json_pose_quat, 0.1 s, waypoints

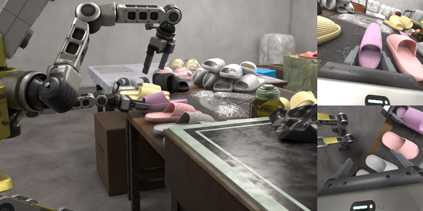R 438 -346 947, 1 35 -93, 100 -4 0, 110. L 659 -187 740, 69 -69 -21, -71 -71 0, 60. Camera -808 -991 1153, 87 44 -24, 45 -89 -1
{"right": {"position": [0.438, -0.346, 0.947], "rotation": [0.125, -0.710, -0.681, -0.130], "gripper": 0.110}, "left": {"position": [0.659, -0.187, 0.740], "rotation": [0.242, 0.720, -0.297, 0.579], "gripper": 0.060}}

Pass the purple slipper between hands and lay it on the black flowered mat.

{"right": {"rotation": [0.124, -0.712, -0.678, -0.133]}, "left": {"position": [0.660, -0.188, 0.716], "rotation": [0.243, 0.719, -0.298, 0.579], "gripper": 0.049}}
